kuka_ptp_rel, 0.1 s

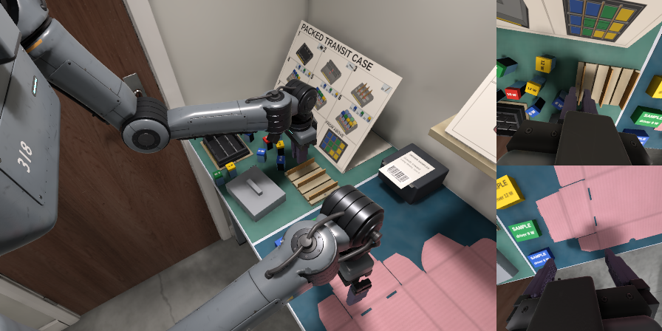R joints -2 -1 -10 103 -5 -102 15, 415 -169 134, 0 0 -100, 0 -100 0, 94. L joints 18 -5 -9 69 28 -87 -15, 522 190 65, 0 0 -100, 7 -100 0, 14. Torso joints 595. Base. Camera 239 -350 739, 15 64 -75, 92 -37 -13

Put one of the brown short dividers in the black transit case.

L: PTP_REL {A1 0.42, A2 -0.44, A3 0.60, A4 -1.35, A5 -0.22, A6 0.84, A7 0.32}
